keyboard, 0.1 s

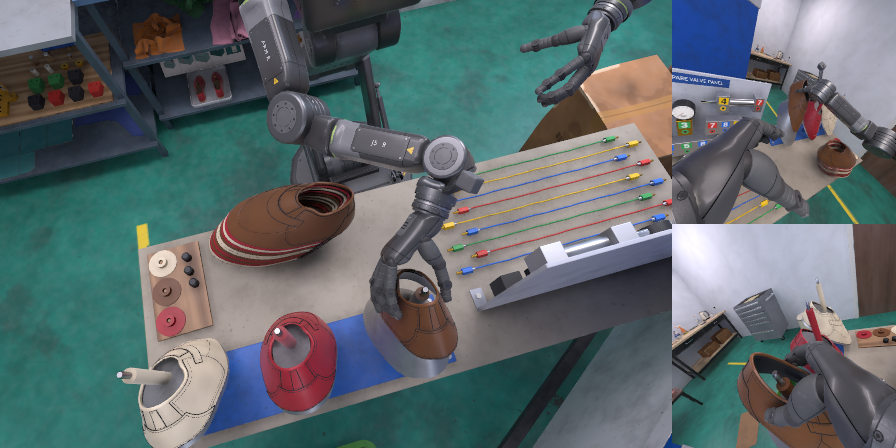R 117 639 132, 27 49 -83, -95 1 -30, 67, tips 15 7 125, 21 87 126, 4 90 126, -12 109 119, -28 104 102. L 364 614 567, -84 53 -9, -7 7 100, 96, tips 16 12 123, 21 -102 125, 3 -106 126, -13 -107 122, -27 -102 104. Base. Camera 993, -2 92 38, 100 2 0

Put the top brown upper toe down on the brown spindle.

R> d1 f12 s1 x16
